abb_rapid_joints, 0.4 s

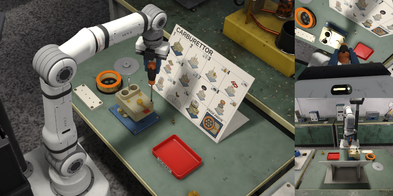R joints -6 0 99 0 82 -30, 463 43 281, -1 -1 -100, 59 -81 0, 31. Torso joints 352. Base. Camera -184 -829 1292, 40 55 -73, 81 -58 0
MoveAbsJ [-6.2,-0.3,98.9,-0.2,81.9,-29.6], vmax, fine, tool0;
g_MoveTo 31.0;
Set_torso [351.8];
Set_base [0.0,0.0,0.0];

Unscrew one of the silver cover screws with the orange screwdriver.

MoveAbsJ [-6.7,-0.5,99.5,-0.2,81.7,-85.7], vmax, fine, tool0;
g_MoveTo 0.0;
Set_base [0.1,0.0,0.0];
